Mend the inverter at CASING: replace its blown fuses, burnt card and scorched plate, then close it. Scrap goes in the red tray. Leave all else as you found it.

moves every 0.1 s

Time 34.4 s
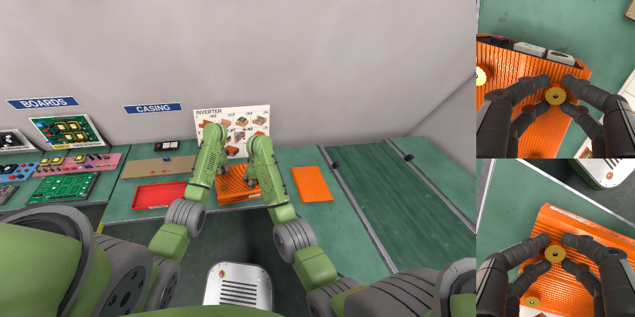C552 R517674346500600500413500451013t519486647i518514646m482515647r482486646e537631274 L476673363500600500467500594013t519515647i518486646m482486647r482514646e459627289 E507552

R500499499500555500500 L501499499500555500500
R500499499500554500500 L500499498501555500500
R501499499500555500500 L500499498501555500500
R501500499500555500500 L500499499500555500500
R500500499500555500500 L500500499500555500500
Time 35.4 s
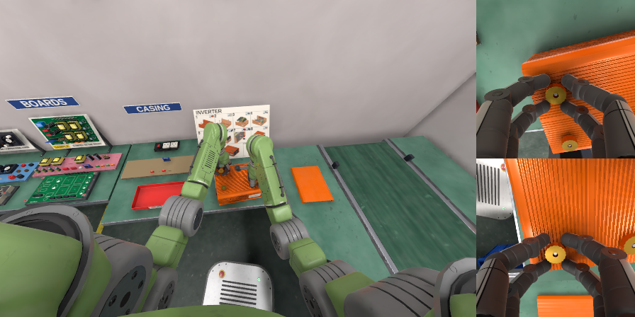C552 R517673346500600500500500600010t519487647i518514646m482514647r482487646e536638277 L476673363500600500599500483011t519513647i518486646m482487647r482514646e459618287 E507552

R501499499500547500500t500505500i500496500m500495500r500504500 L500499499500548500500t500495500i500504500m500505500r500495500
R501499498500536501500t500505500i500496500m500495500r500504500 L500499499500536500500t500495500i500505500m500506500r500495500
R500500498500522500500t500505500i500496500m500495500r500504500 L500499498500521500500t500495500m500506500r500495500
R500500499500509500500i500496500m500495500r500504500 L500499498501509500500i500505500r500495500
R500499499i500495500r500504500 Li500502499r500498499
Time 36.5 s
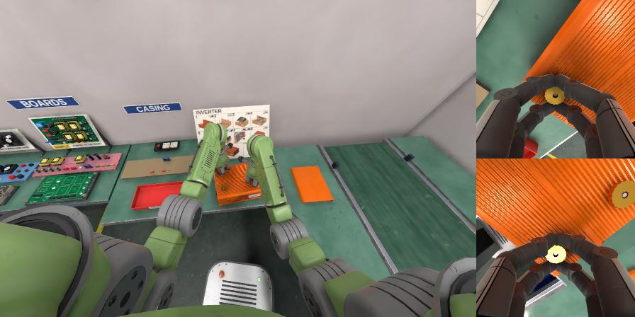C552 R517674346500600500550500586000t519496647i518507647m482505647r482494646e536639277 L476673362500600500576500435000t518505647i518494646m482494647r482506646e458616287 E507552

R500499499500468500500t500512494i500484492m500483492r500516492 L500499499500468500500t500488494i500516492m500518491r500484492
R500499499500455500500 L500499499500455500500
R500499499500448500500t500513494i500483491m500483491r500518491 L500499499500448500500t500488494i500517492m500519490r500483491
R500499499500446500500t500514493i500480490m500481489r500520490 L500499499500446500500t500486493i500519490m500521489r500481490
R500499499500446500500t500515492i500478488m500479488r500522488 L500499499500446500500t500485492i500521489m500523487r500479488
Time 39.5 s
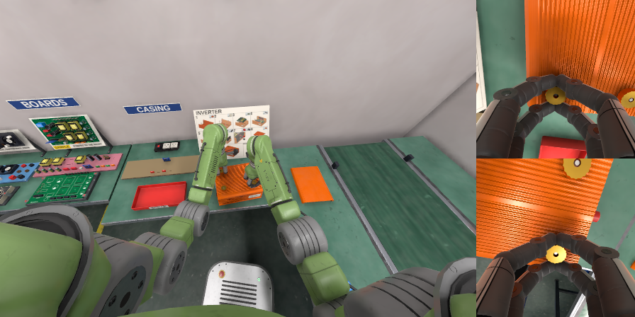C552 R517674346500600500590500544000t519494645i518508646m482505645r482493646e538619272 L476674363500600500528500404000t519507646i518494645m482493646r482506646e460638292 E507552

R500499499500500500500i500507501r500493501 L500499498500500500500t500507501
R500499499500516500500t500496501i500505501m500507501 L500499499500516500500i500493501r500506501
R501499499500532500500 L500499499500532500500i500497500
R501500498500545500500m500501500 L500499499500545500500i500499500
R500500499501553500500 L500499499500553500500
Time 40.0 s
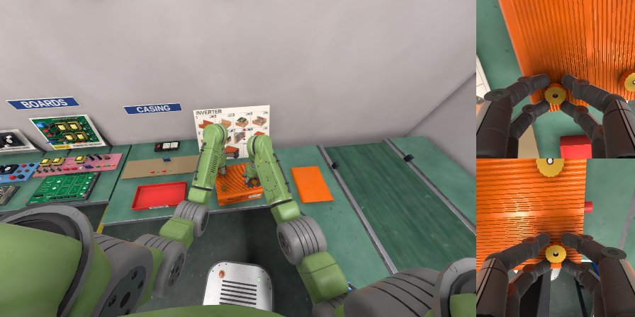C552 R517674346500600500600500507012t519486647i518515647m482515646r482486647e538621272 L476674362500600500489500401013t519514647i518485647m482486647r482514647e460637291 E507552

R500499499501555500500 L500499499500555500500i500501500
R500499499500555500500 L500500499500555500500
R500499499500555500500 L500499499500555500500
R500500499500555500500 L500499499500555500500
R500500499500555500500 L500499499500555500500
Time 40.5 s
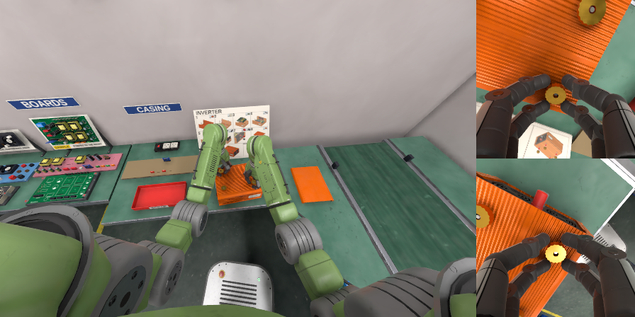C552 R517674346500600500557500418012t519486647i518515647m482515647r482486647e537626273 L476674362500600500409500459012t519514647i518486647m482485647r482514647e459634290 E507552

R500499499500555500500 L500499499500555500500
R500499499500555500500 L500499499500555500500
R500499499500555500500 L501499498500555500500
R501500498500555500500 L500499498501555500500
R501499499500555500500 L500499499501555500500
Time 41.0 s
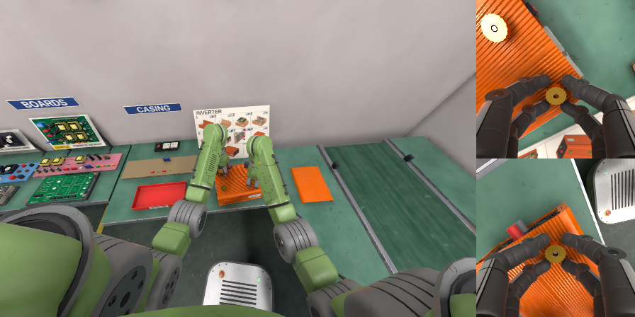C552 R517674346500600500458500409012t519486647i518515647m482515647r482486647e537630274 L476674362500600500418500558012t519514647i518486647m482485647r482514647e459630289 E507552

R500499499500555500500 L500499499500555500500
R500500499500555500500 L500499499500554500500
R500500499500555500500 L500499499500555500500
R500499499500555500500 L500500499500555500500
R500499499500555500500 L501499499501555500500
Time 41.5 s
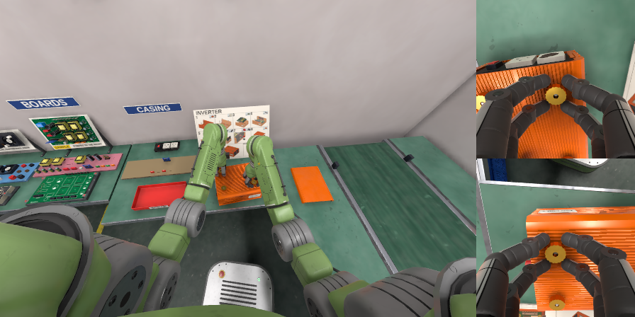C552 R517674346500600500400500491012t519486647i518515647m482515647r482486647e537634275 L476674362500600499508501600012t519514647i518486647m482485647r482514647e459626289 E507552

R500499499500555500500 L500499499501555500500
R500499499500554500500 L500499499500555500500
R500499499500555500500 L500499499500555500500
R501500499500555500500 L500499499501555500500
R501500499500555500500 L500499499501555500500
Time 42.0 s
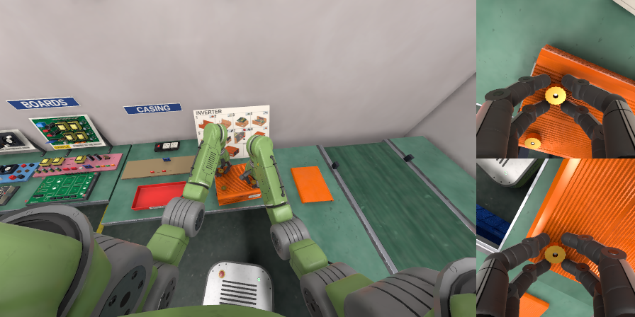C552 R517674346500600500442500581012t519486647i518515647m482515647r482486647e536638276 L476674362500600500590500543012t519514647i518486647m482485647r482514647e459622288 E507552

R500499499501555500500t500501500i500499500r500501500 L500499499500555500500t500499500m500501500r500499500
R500499499501555500500t500505500i500495500m500495500r500505500 L501499499500555500500t500494500i500505500m500506500r500494500
R501499498500554500500 L500499499500554500500
R501499499500547500500t500505500i500495500m500495500r500505500 L500499498500547500500t500494500i500505500m500506500r500494500
R500499499500536500500t500505500i500494500m500495500r500505500 L500499498500536500500t500494500i500505500m500506500r500494500
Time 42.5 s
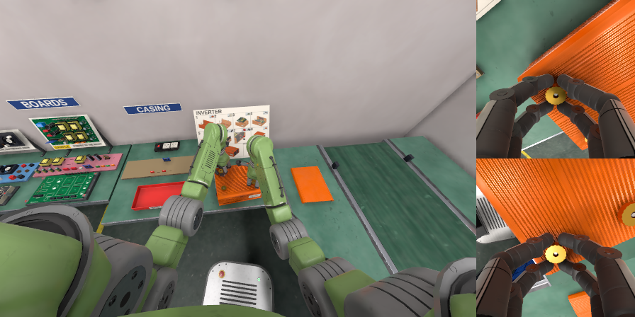C552 R517674346500600500536500593003t519491647i518510647m482510647r482490647e536639277 L476674362500600500586500449002t519508647i518490647m482491647r482509647e459618287 E507552

R500499499500522500500t500505500i500495500m500495500r500505500 L500499499500522500500i500505500
R500499498t500501499i500498499m500499499r500502499 L500499499500509500500t500498499i500503499m500503499r500497499
Rt500507496i500489495m500489495r500511495e501491497 Lt500493497i500510496m500510496r500490496e499484499
Rt500512494i500482491m500483492r500517492e501492498 L500500499t500492496i500512495m500513494r500488494e500485500
Rt500508497i500488495m500489495r500511495 Lt500491496i500512495m500513494r500487494
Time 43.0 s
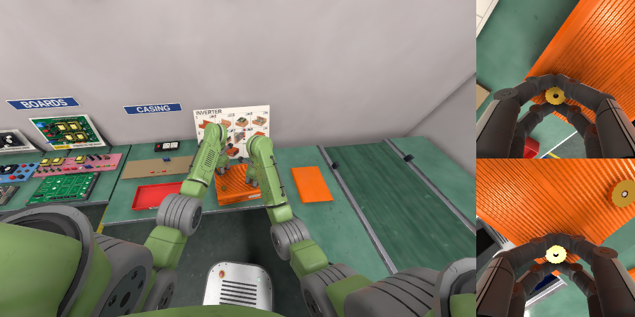C552 R517674346500600500553500585000t519495646i518506646m482506646r482494646e536637276 L476674362500600500574500432000t519505647i518493647m482494647r482506647e459614287 E507552

Rt500509497i500486494m500488495r500513495
Rt500511495i500483492m500485493r500516492 Lt500490495i500514493m500515493r500485493
R500499499500493500500m500484492 L500499499501493500500t500489495i500516493m500517492r500483492
R500499499500483500500 L500499499501482500500t500489494i500516492
R500499499500469500500 L500499499500469500500t500490495i500514493m500513493r500487493
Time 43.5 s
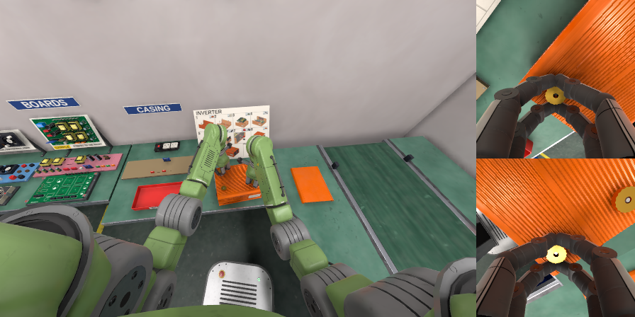C552 R517674346500600500543500590000t519496646i518506647m482505646r482495646e536637276 L476674362500600500582500442000t519505647i518494647m482496647r482503646e458614287 E507552

R500499499500457500500 L500499499500457500500t499487494i500517492m500516491r500484492
R500499499500450501500 L500499499500450500500t499489495i500514493m500514493r500487493
R500499499500448501500t500512494i500481490m500482491r500518491 L500499499500448500500t500486493i500519490m500519490r500482491
R500499499500448500500t500514493i500478489m500480490r500520489 L500499499500448500500t500487494i500517491m500517491r500484492
R500499499501448500500t500515492i500476487m500478488r500522487 L500499499500448500500t500486493i500519490m500519490r500482491
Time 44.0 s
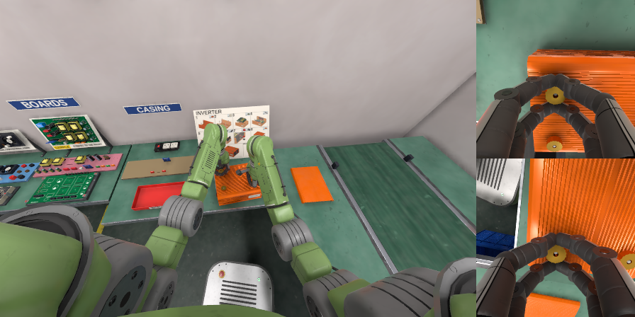C552 R517674346500600500455500590000t519496646i518506647m482505646r482494646e537634275 L476674362500600500596500528000t519505647i518494647m482495647r482503646e458618287 E507552

R500499499500448500500 L500499499500447500500t500487493i500518491m500518490r500484491
R500499499500448500500 L500499499500448500500t500483491i500523487m500523487r500479487
R500499499500448500500 L500499499500448500500
R500499499500448500500 L500499499500448500500t499487493i500518490m500519490r500483491
R500499499500448500500 L500499499500448500500
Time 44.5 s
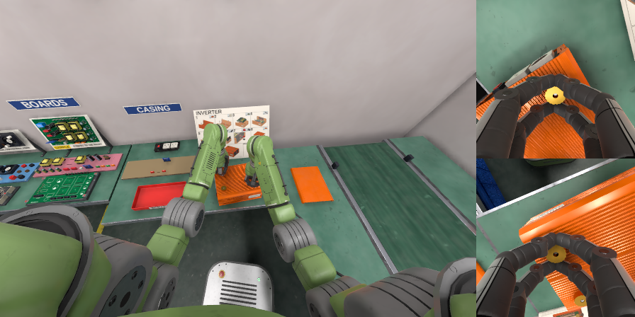C552 R517674346500600500401500513000t519496646i518506647m482505646r482495646e537631274 L476674362500600500530500596000t519504647i518494646m482495647r482503646e459623288 E507552

R500499499501448500500 L500499498500448500500t499483491i500523487m500524486r500479488
R500499498501448500500 L500499498500448500500
R500499498500448500500 L500499499500448500500t500483491
R500499499500448500500 L500499499500448500500
R500499499500448500500 L500499498500448500500
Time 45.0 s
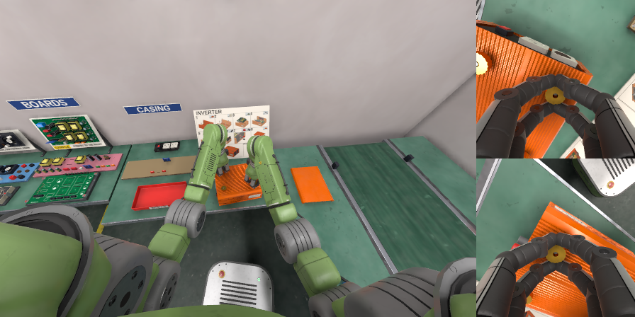C552 R517674346500600500434500424000t519496646i518506647m482505646r482495646e537627273 L476674362500600500437500578000t519504647i518494646m482495647r482502646e459628288 E507552

R500499498500448500500 L500499498500448500500t500487493i500518491m500519490r500484491
R500499499501448500500 L500499499500448500500
R500499499501448500500 L500499499500448500500i500519490r500483491
R500499499500448499500 L500499498500448500500t499483491i500523487m500524486r500479488
R500499499500448500500 L500499499500448500500
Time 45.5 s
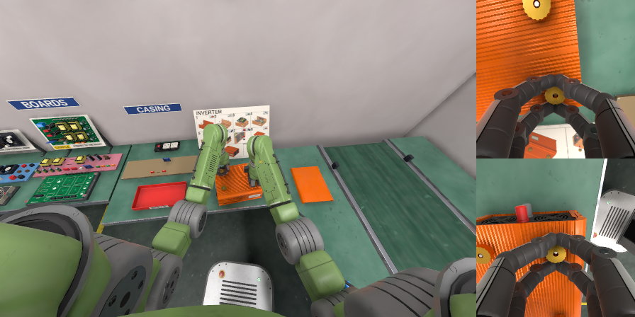C552 R517674346500600500526500404000t519496646i518506647m482505646r482495646e537623273 L476674362500600501400500491000t519504647i518494646m482495647r482502646e459632289 E507552

R500499498500448500500 L500499499500448500500
R501500498500448500500 L500499499500448500500
R500499499500448500500 L501499499500448499500t500487493i500518490m500519489r500484491
R500499499500448500500 L500499499500448499500m500519490
R500499499500448500500 L500499499500448500500t500483491i500523487m500523486r500479488
